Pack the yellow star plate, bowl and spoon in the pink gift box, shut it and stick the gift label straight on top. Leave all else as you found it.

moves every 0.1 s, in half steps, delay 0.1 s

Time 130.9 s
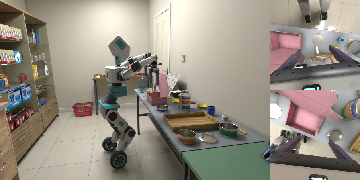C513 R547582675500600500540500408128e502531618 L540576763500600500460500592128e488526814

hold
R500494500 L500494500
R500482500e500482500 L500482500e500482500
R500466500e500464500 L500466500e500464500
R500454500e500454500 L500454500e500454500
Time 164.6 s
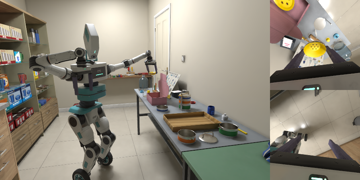C513 R410564527500600500455500411128e337513526 L554564764522591536415500553097e472533756

L498522458500512500500
L499538429500520500500
L500552404500526500500
L501560396498528502500
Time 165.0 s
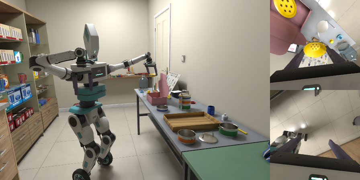C513 R410564527500600500455500411128e336513526 L554571753527590534422500562097e471535757

L501564394498530502500
L501566394498534500500
L503568398498536500500
L504570400498536500500
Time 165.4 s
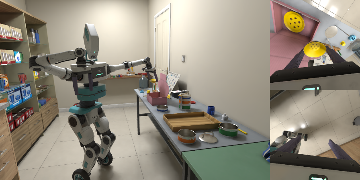C513 R410564527500600500455500411128e336513526 L554585730533590526439499579097e473538756

L506572399498538500500
L506574401498544500500e519504480
L505572407498548500500
L503554430498542500500
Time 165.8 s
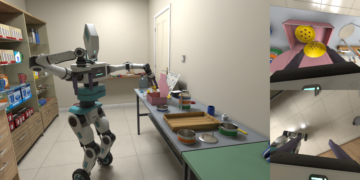C513 R410564527500600500455500411128e336513526 L556601708539591515466500594097e477539753

L502536455498530500500
L502516479500516500500
L501504494
hold
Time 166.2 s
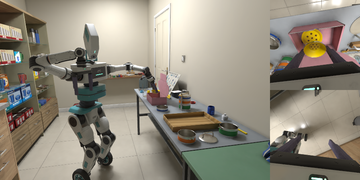C513 R410564527500600500455500411128e336513526 L556608699541591507484500599097e479541751

hold
L511520502
L519542503500500498500
L517568503
L511584502
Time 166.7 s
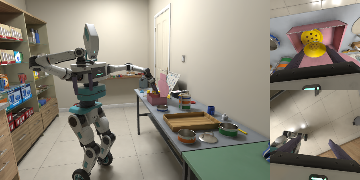C513 R410565527500600500455500411128e336513526 L558612700541591507484500599097e480542750

L504584501
L500570502
L498550500
L500532500500500500514
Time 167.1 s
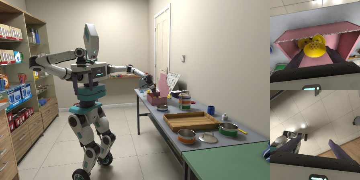C513 R410564527500600500455500411128e336513526 L559630700542591507484500599097e482547747

L500514500
L500504500
hold
hold
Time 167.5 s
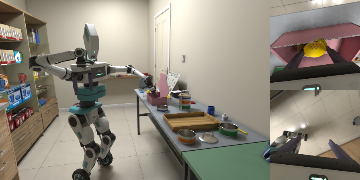C513 R410565527500600500455500411128e336513526 L560634700542591507484500599110e482548746

hold
hold
hold
L490482500
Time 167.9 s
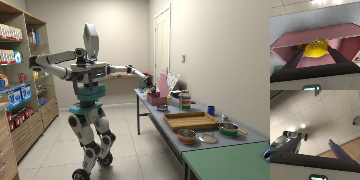C513 R410565527500600500455500411128e336513526 L560634700542591507484500599110e482548746

L480460500
L469430496
L460410493
L456400494500494500500
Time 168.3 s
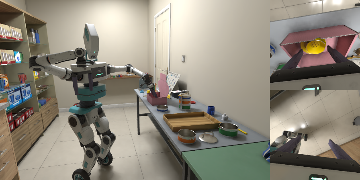C513 R410564527500600500455500411128e337513526 L554623699542590507484500599111e479546750

L457398496500484500500e486474513
L459394499500466500500e500468498
L460388501500450502500
L460388503500442502500
